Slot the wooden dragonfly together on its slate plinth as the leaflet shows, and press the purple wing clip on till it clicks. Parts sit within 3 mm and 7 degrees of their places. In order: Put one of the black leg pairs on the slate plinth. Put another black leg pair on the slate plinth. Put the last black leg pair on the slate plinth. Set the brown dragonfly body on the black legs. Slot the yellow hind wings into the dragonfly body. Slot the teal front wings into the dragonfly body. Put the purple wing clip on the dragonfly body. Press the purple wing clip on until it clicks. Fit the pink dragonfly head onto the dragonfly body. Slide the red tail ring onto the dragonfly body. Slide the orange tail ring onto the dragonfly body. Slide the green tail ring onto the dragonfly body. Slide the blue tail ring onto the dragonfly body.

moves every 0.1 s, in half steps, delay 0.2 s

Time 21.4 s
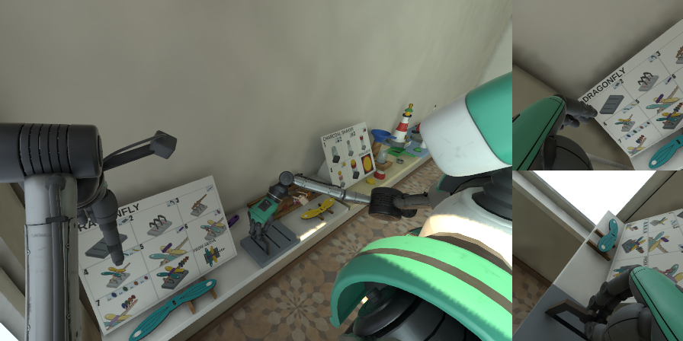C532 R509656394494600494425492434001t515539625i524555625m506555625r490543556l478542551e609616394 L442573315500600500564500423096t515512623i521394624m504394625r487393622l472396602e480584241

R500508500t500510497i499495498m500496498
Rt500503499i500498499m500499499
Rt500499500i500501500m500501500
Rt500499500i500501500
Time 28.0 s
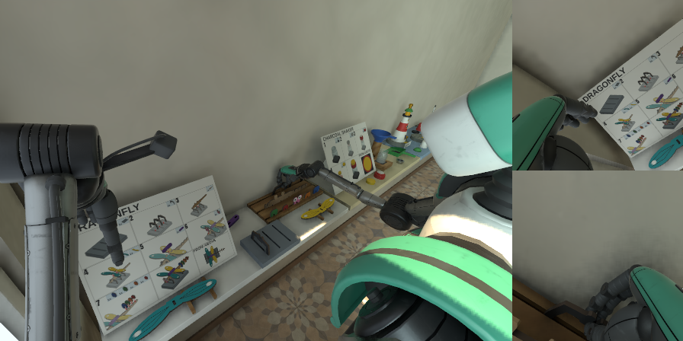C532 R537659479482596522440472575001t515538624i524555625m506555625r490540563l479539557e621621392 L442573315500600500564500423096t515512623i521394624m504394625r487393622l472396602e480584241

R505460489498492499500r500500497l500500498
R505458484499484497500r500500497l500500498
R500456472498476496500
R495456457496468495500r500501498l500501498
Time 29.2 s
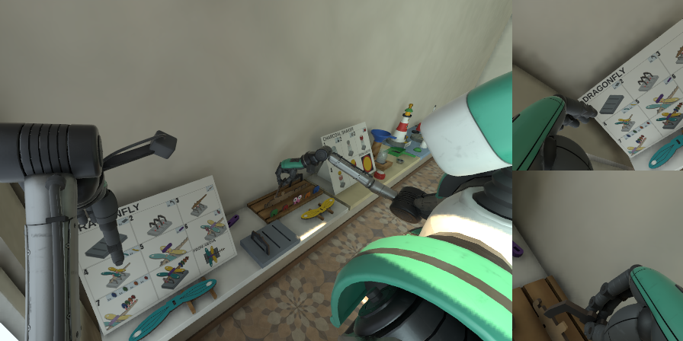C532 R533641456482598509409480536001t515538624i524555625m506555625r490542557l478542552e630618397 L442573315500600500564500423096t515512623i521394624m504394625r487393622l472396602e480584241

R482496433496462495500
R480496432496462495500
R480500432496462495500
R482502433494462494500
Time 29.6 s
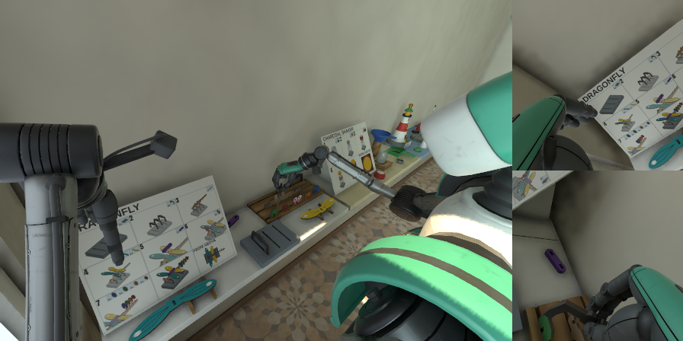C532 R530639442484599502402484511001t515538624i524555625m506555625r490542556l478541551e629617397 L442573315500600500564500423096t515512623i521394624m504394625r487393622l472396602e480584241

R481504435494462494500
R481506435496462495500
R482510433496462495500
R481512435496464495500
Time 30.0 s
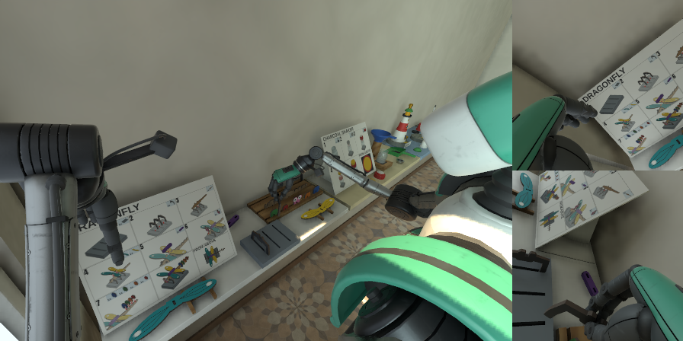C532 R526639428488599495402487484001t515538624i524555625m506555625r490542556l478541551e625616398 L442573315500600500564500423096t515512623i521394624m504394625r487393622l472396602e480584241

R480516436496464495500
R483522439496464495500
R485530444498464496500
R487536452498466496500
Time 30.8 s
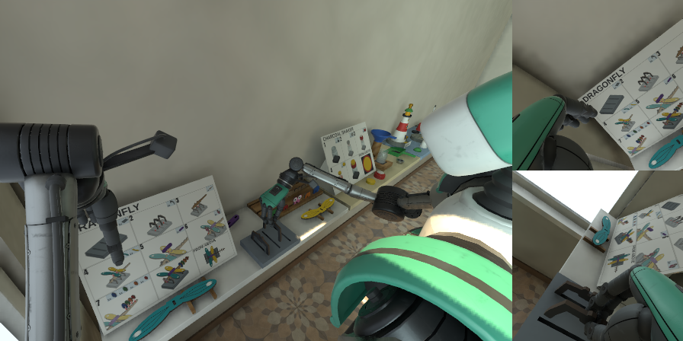C532 R519650403500599488423492436001t515538624i524555626m506555625r490542556l478541551e611616395 L442573315500600500564500423096t515512623i521394624m504394625r487393622l472396602e480584241

R500500500500500500500
hold
hold
R501502498504504498500
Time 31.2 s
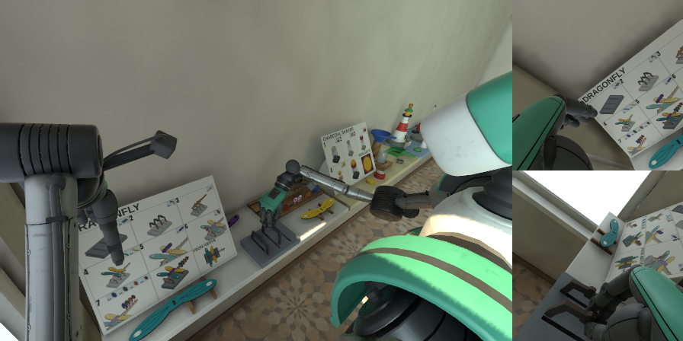C532 R519651403500599487425492434001t515538625i524555625m506554625r490543556l478541551e611616395 L442573315500600500564500423096t515512623i521394624m504394625r487393622l472396602e480584241

R501504498507506497500
R501508498
R501508498
R500510500
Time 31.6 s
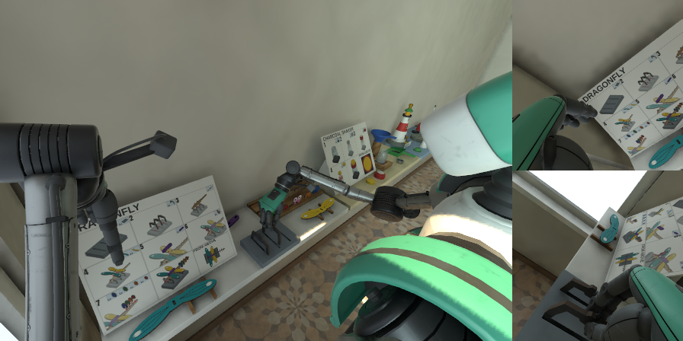C532 R519652403501599490423495436001t515538625i524555625m506554625r490543556l478541551e611617395 L442573315500600500564500423096t515512623i521394624m504394625r487393622l472396602e480584241

R500510500
R499506502
R498504503502500501500
R499502502505500503500
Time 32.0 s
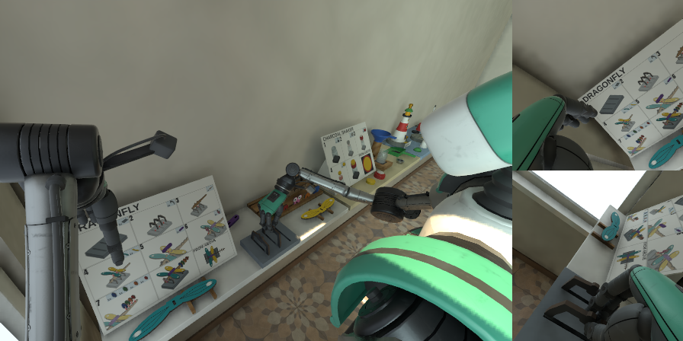C532 R519654403502599490423495436001t515538625i524555625m506554625r490543556l478541551e611617395 L442573315500600500564500423096t515512623i521394624m504394625r487393622l472396602e480584241

R503506495509500505500
R505506491509500508500
R507504492509500508500
hold
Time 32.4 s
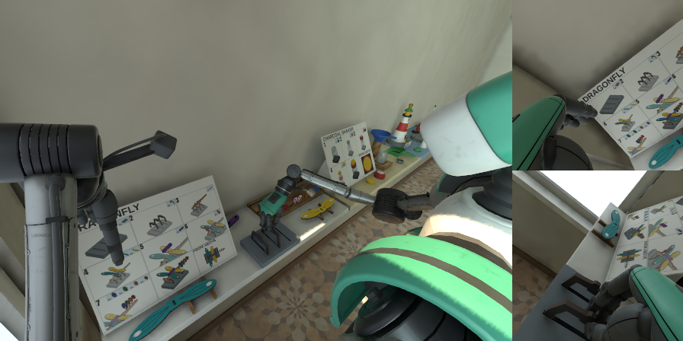C532 R519655403498600495423495436001t515538625i524555625m506555625r490543556l478541551e614618394 L442573315500600500564500423096t515512623i521394624m504394625r487393622l472396602e480584241

hold
R498500499
hold
hold
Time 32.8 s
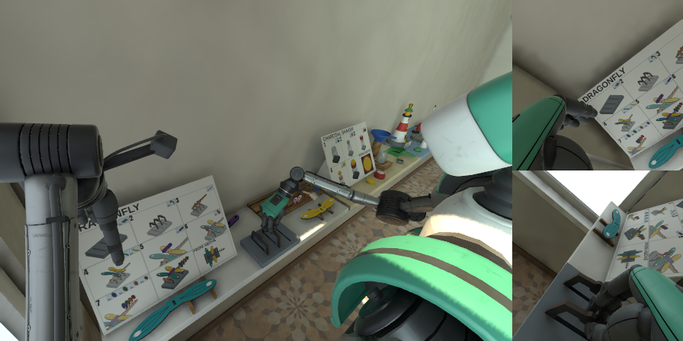C532 R520656402496600497423495436001t515538625i524555625m506555625r490543556l478541551e616619394 L442573315500600500564500423096t515512623i521394624m504394625r487393622l472396602e480584241

hold
R501504498502500501500i498493497
R501510498503500502500
R501510498
R501508498502502501500t501508497i499495498m500496498
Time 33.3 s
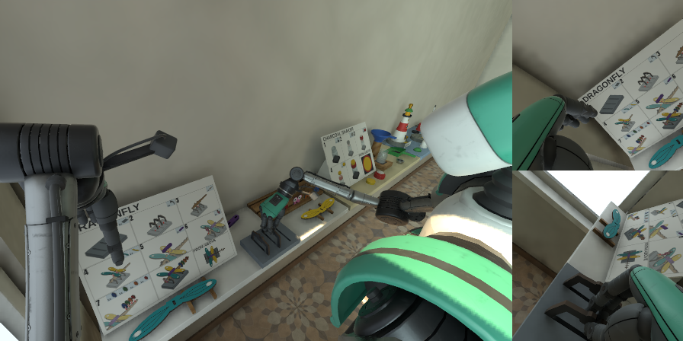C532 R520656402496600498423495436001t515538625i523554625m506554625r490543556l478541551e616620393 L442573315500600500564500423096t515512623i521394624m504394625r487393622l472396602e480584241

Rt500503499i500498499m500499499
Rt500499500i500501500m500501500
Rt500499500i500502500
Rt500498500i500502500m500502500
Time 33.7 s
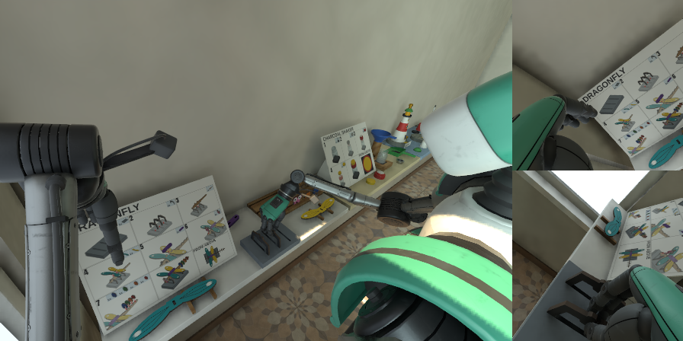C532 R520658402495600499423496437003t515537625i523555625m506555625r490543556l478541551e617620393 L442573315500600500564500423096t515512623i521394624m504394625r487393622l472396602e480584241

Rt500498500i500502500m500503500
Rt500495500i500505500m500506500r500499501l500499501
Ri500505500r500500503
Rr500498506l501498505
Rr500499503l501499504
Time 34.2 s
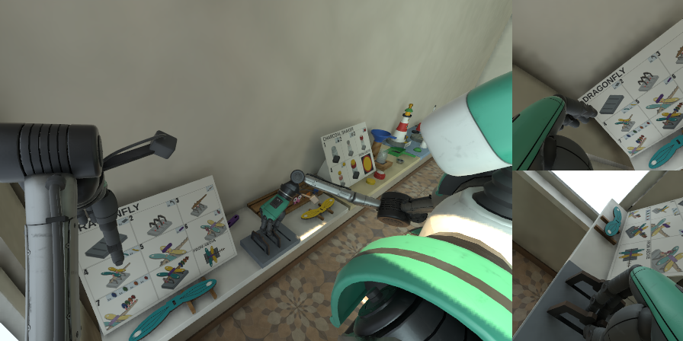C532 R520658402495600499423496437012t515533625i523559625m506560625r490543557l478541551e617620393 L442573315500600500564500423096t515512623i521394624m504394625r487393622l472396602e480584241

Rr500497504
Rr500499505l500500502
R500496500
R500482500i501500500r500500502l500500502
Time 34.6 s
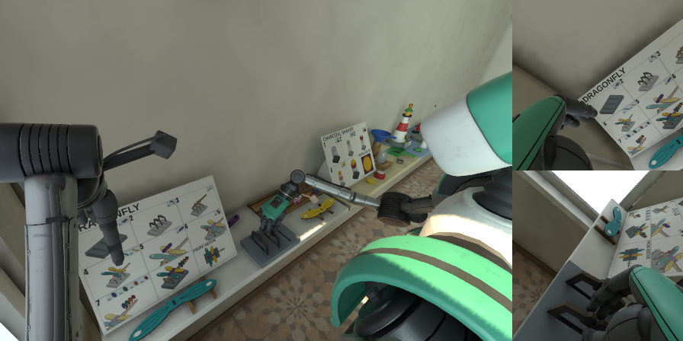C532 R520658402495600499423496437016t515531625i523562625m506562625r490540562l479540555e617620393 L442573315500600500564500423096t515512623i521394624m504394625r487393622l472396602e480584241

R502466504t500502499i501499500m500499500r500500501l501500503
R506460513501506503500l500500502
R512466526500514504500i500499500
R523476547500524507500l500500501
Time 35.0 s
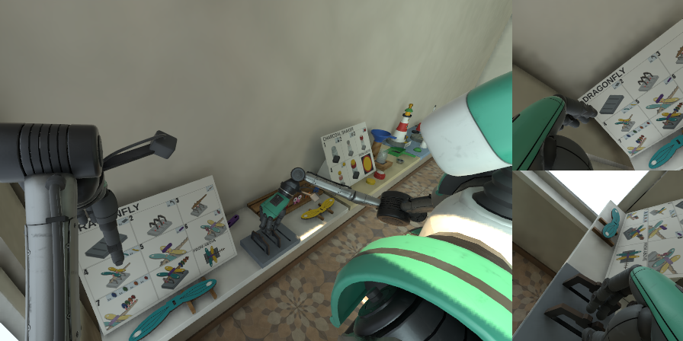C532 R520653402495600499423495437014t515532624i524561625m506562625r490540566l479539559e617619394 L442573315500600500564500423096t515512623i521394624m504394625r487393622l472396602e480584241

R533482565501532510500
R537486574501534510500
R536490576501534510500
R534494575500536512500
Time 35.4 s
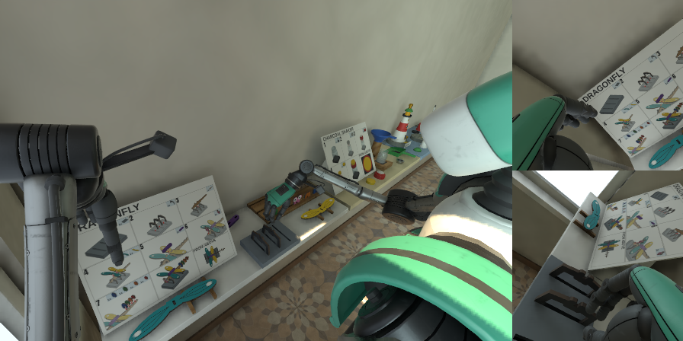C532 R525648413489599501412491453013t515533624i524561625m506561625r490540566l479539560e626619395 L442573315500600500564500423096t515512623i521394624m504394625r487393622l472396602e480584241

R535494573500536512500
R537494574501536510500
R536494576501536510500
R534496575503536511500
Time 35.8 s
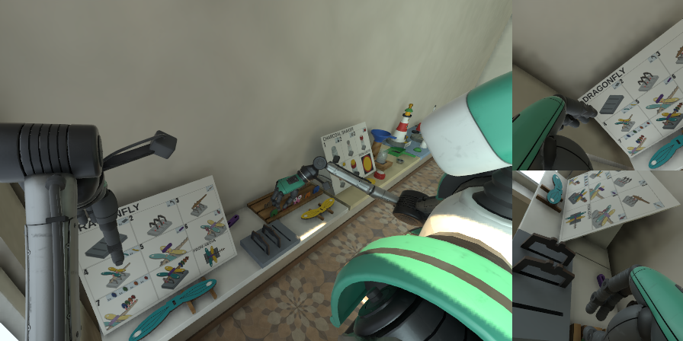C532 R532647429482598505404483476013t515533624i524561625m506561625r490540566l479539560e635619394 L442573315500600500564500423096t515512623i521394624m504394625r487393622l472396602e480584241

R534498575503536511500
R534498575500536512500
R536498576500536512500
R534496575503534511500
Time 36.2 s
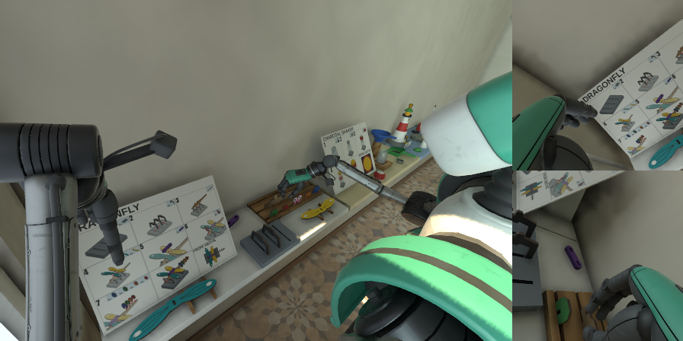C532 R539646445476597511403476502013t515533624i524561625m506561625r490540566l479539560e640620393 L442573315500600500564500423096t515512623i521394624m504394625r487393622l472396602e480584241

R534498575503534511500
R534498575501536510500
R534500575501536510500
R533500574503536511500
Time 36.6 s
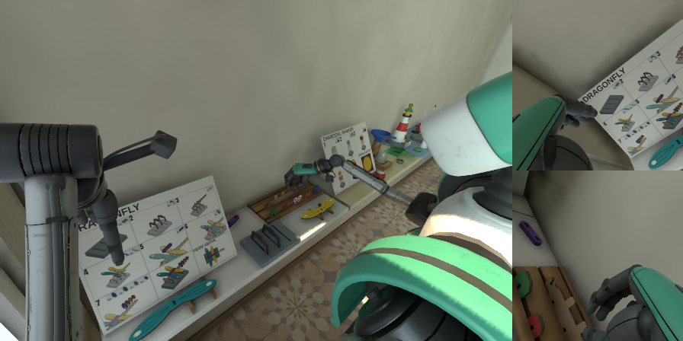C532 R546646462472594518409468526013t515533624i524561625m506561625r490540566l479539560e642620392 L442573315500600500564500423096t515512623i521394624m504394625r487393622l472396602e480584241

R534500575503536511500
R535502573501536510500
R533502574501536510500
R531502572503536511500
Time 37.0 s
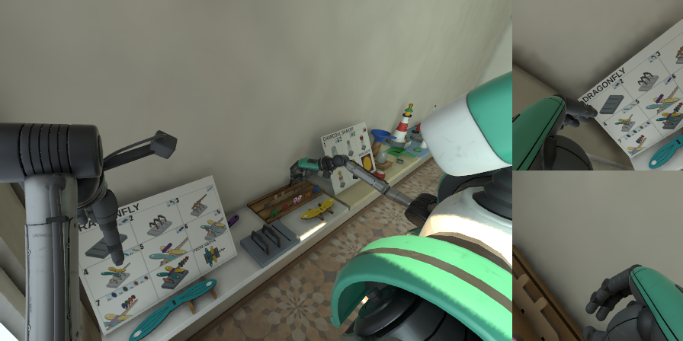C532 R554646478470592526422461548013t515533624i524561625m506561625r490540566l479539560e641621392 L442573315500600500564500423096t515512623i521394624m504394625r487393622l472396602e480584241

R530504567503534511500
R525506552502526508500
R516506535501518505500
R507504519501510503500
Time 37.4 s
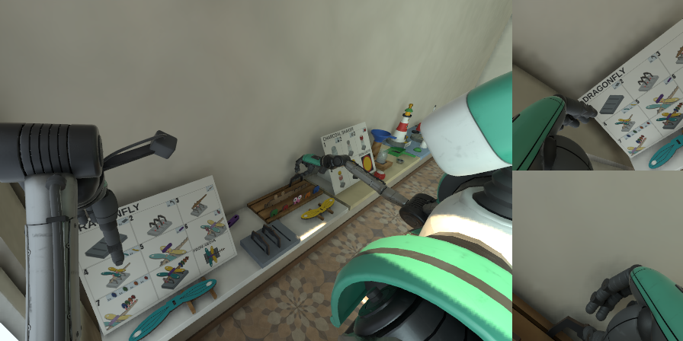C532 R560647493471590533439456566013t515533624i524561625m506561625r490540566l479539560e636621392 L442573315500600500564500423096t515512623i521394624m504394625r487393622l472396602e480584241

hold
hold
hold
hold
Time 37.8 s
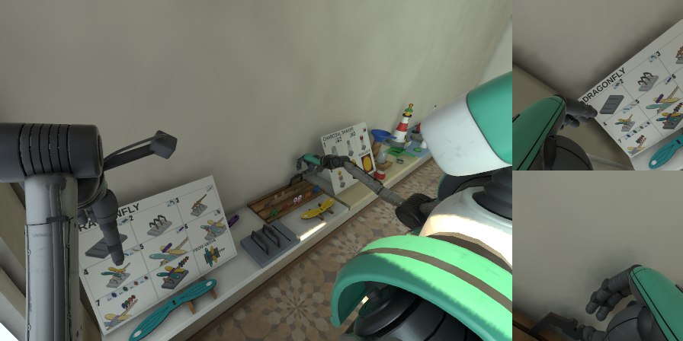C532 R562648496471589535444455569013t515533624i524561625m506561625r490540566l479539560e635621392 L442573315500600500564500423096t515512623i521394624m504394625r487393622l472396602e480584241

R492508509
R485518517
R484528518
R490532513
R496532507501502498500
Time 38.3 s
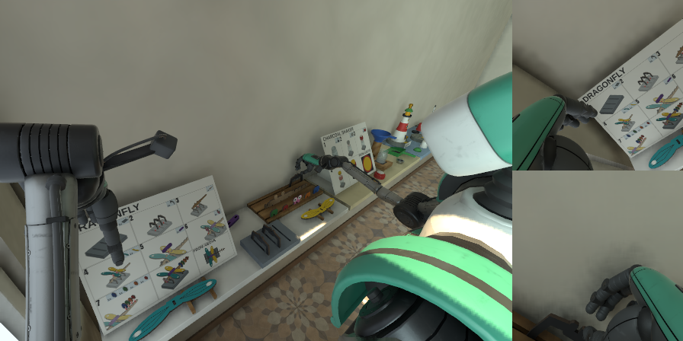C532 R560650498471589535444455569013t515533624i524561625m506561625r490540566l479539560e631620394 L442573315500600500564500423096t515512623i521394624m504394625r487393622l472396602e480584241

R498530503
R498530503
R498524503t500501500i500498500m500499500
R497514501490498494500t500503500i500496500m500496500
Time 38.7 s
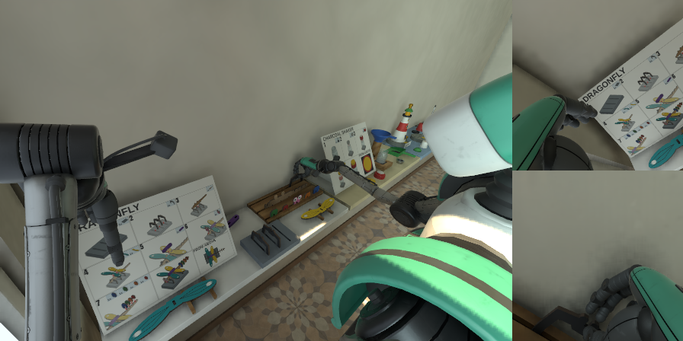C532 R559656499472589536444454569012t515533624i524561625m506559625r490540566l479539560e630620394 L442573314500600500564501423096t515512623i521394624m504394625r487393622l472396602e480584241

R498506499482498487500i500496500
R503500499478500482500t500503500i500495500m500496500
R503500499478502482500t500499500i500495500m500501500
R503500499486500489500i500495500
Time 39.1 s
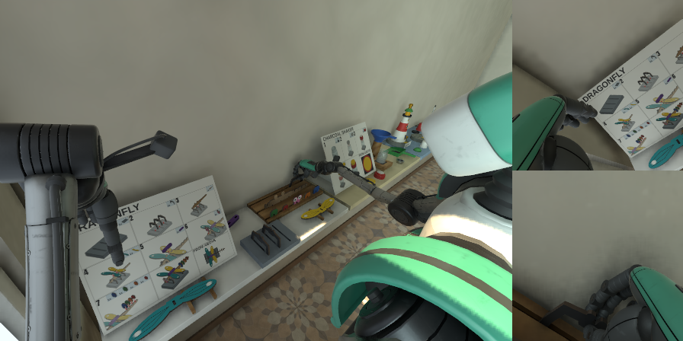C532 R559659499476593529441462572006t515535624i524557625m506555625r490540566l479539560e628618397 L442573315500600500564500423096t515512623i521394624m504394625r487393622l472396602e480584241

Rt500501500i500499500m500501500
Rt500506499i499498499m500498500r500500499l500500499
Rt501510498i498496498m500496499r500500497l500500497
R500498500t501511497i498495498m500495498l501500497
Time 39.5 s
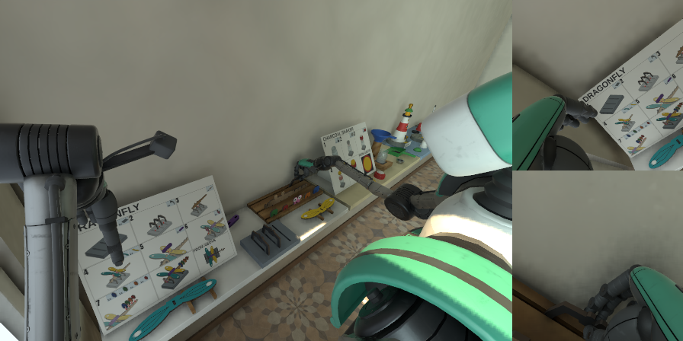C532 R560659498482596522439471574004t515535624i524554626m506554625r490540566l479539560e626616398 L442573315500600500564500423096t515512623i521394624m504394625r487393622l472396602e480584241

R502486497r500500497
R504470493t501510497i499494498m500494497r500500497l501501498
R504462486498494499500l501500498
R500462477498486496500r500500497l500500498
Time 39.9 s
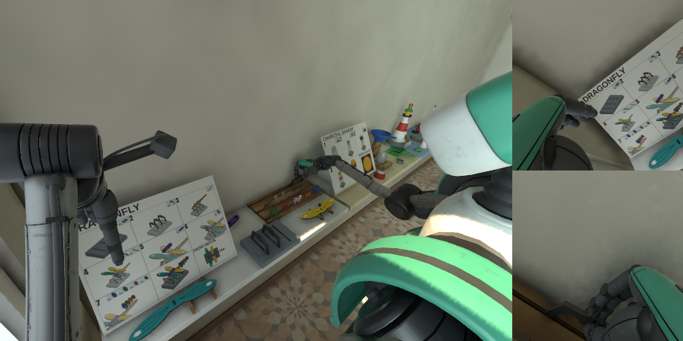C532 R560657498482596522439472574002t515537624i523554625m506554625r490540563l479539557e628616398 L442573315500600500564500423096t515512623i521394624m504394625r487393622l472396602e480584241

R490468459498476496500r500500497l500500498
R481476442498468496500
R476484432497464493500t501511496i499495498r500501497l500501498
R476488432497462493500
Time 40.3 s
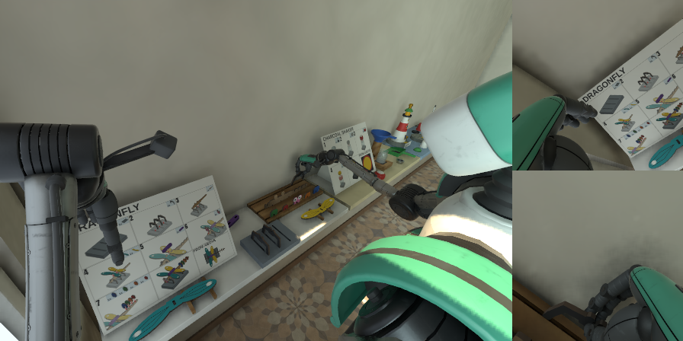C532 R559650491482597519430474567002t515537624i524553625m507553625r491540559l479540554e633617398 L442573315500600500564500423096t515512623i521394624m504394625r487393622l472396602e480584241

R474492431496462495500
R474494431494462494500r499501499l500501499
R475496429495462492500
R472496430496462495500
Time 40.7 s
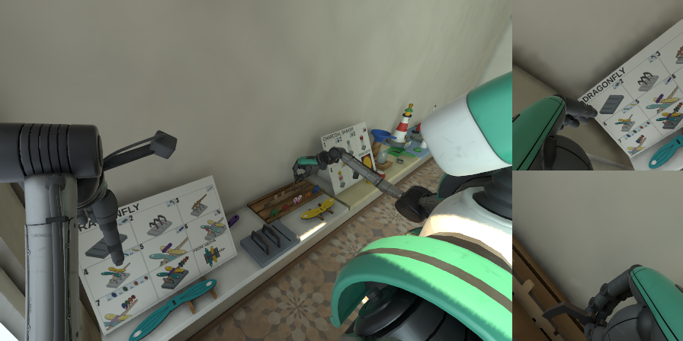C532 R554648477482598512414478546001t515537624i524553625m507553625r491541557l479541552e636617397 L442573315500600500564500423096t515512623i521394624m504394625r487393622l472396602e480584241

R472498430496462495500m499494497r500502499
R472498430496462495500
R472500430496464495500
R472500430496464495500e482506499
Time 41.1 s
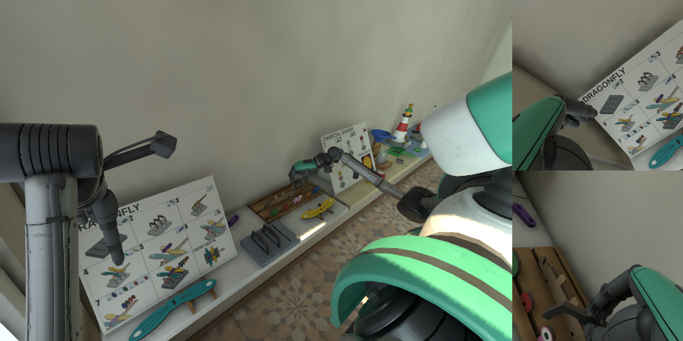C532 R549647462484599506404483521001t515537624i524553625m506553625r490542556l478542551e636617396 L442573315500600500564500423096t515512623i521394624m504394625r487393622l472396602e480584241

R472502430497462493500
R471500431497462493500
R471502431495464492500
R472504430494464494500
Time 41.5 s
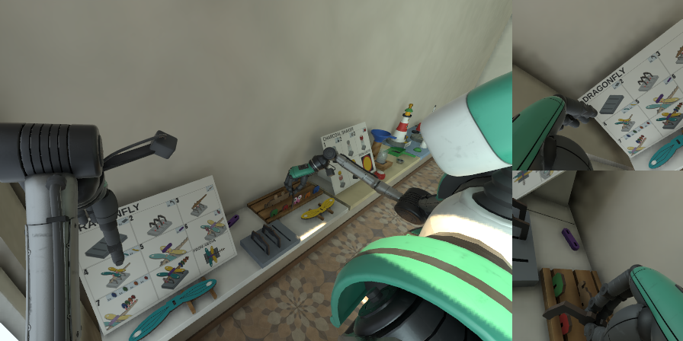C532 R544647449487599501401487499001t515537624i524553625m506553625r490543556l478542551e634618396 L442573315500600500564500423096t515512623i521394624m504394625r487393622l472396602e480584241

R474504431496462495500
R472504430496462495500
R473506432497464493500
R471506431497464493500
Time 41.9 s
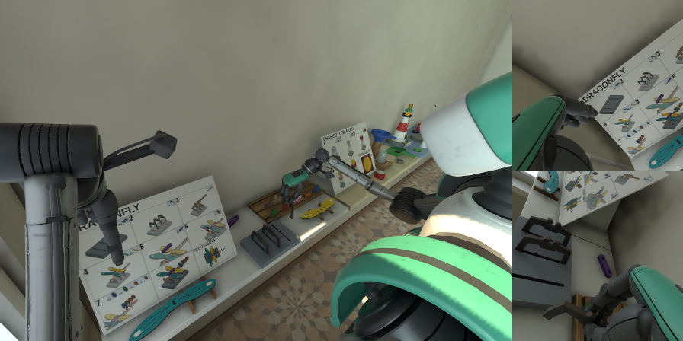C532 R537648432492600495405491469001t515537624i524553625m506553625r490543556l478542551e628618396 L442573315500600500564500423096t515512623i521394624m504394625r487393622l472396602e480584241

R473508432497464493500
R475510438496466495500
R482512452498474496500
R487510467498482496500
